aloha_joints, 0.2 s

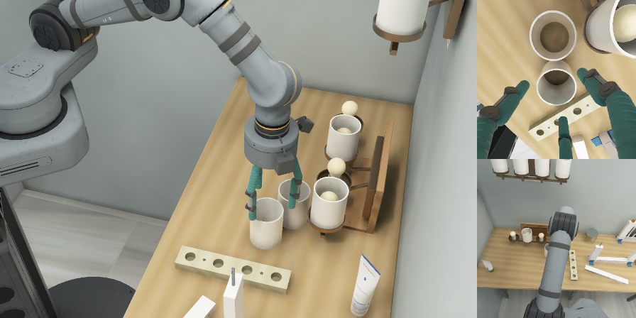R joints -43 92 54 79 -15 55 58, 468 -226 121, -1 1 -100, 86 -51 -1, 84. Torso joints 804. Camera 120 -940 1010, 26 67 -70, 93 -37 0
[-0.758, 1.606, 0.950, 1.379, -0.258, 0.959, 1.010, 0.66, 0.804]

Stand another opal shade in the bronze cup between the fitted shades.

[-0.760, 1.609, 0.990, 1.373, -0.246, 0.917, 1.023, 0.66, 0.804]
